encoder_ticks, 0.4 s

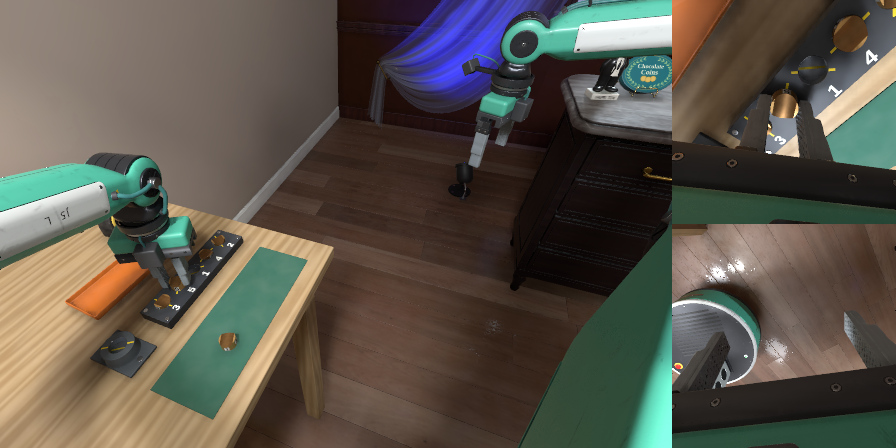R joints 15 111 -16 117 108 -80 19, 409 -523 146, 0 0 -100, 0 -100 0, 110. L joints 105 18 -119 79 -70 70 18, 667 79 39, 0 0 -100, -59 -80 0, 25. Torso joints 514. Camera 194 144 502, 53 -52 -67, -71 -70 -1
2214,3310,1861,3375,3276,1134,2269,110,3248,2249,698,2952,1250,2847,2254,25,514

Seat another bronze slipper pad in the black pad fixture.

2214,3310,1861,3375,3276,1134,2269,110,3241,2248,696,2951,1245,2840,2255,0,514
